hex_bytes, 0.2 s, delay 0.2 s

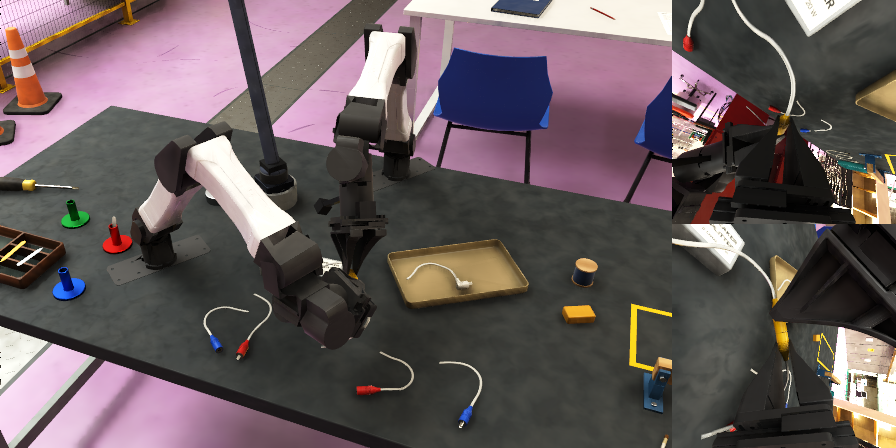R 31 725 820, 68 51 54, 46 -86 23, 13. L 23 724 864, 4 80 -60, 94 17 29, 13. Camera 1680, 0 59 81, 100 0 0

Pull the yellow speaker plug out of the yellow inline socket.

7DF7FA7FC8107EC7CBF6D81A80A7FF7FE817805F74
